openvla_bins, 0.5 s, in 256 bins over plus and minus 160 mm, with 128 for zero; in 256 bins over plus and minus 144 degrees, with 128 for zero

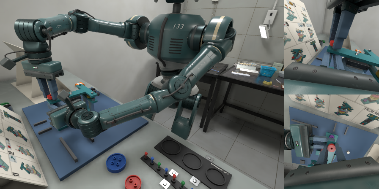R -323 2 511, -3 89 46, -97 -14 21, 25. L -323 39 529, -83 -23 51, 56 -36 75, 13. Base. Camera 1249, 3 -89 -46

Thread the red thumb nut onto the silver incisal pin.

128 128 129 127 156 142 3 128 128 128 128 128 128 0 128 128 128
